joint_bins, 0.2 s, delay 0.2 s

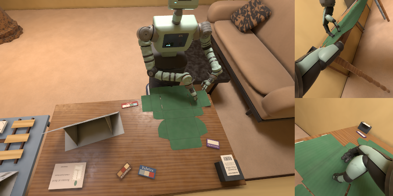R joints 39 -2 -56 84 20 -77 91, 422 166 782, -1 34 -94, 98 17 5, 44, tips 13 10 104, 18 67 105, 4 67 105. L joints -22 30 8 112 89 -61 -42, 302 320 728, 16 -14 -98, -74 64 -21, 35, tips 46 -76 57, 22 -120 82, 3 -129 86. Torso joints 243. Base. Camera 1025 -322 1769, -54 7 -84, 10 99 2

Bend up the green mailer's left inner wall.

128 128 128 128 128 128 128 145 128 128 128 128 128 128 128 128 128 146 143 124 122 150 110 128 122 129 128 128 128 127 128 128 126 125 128 128 128 128
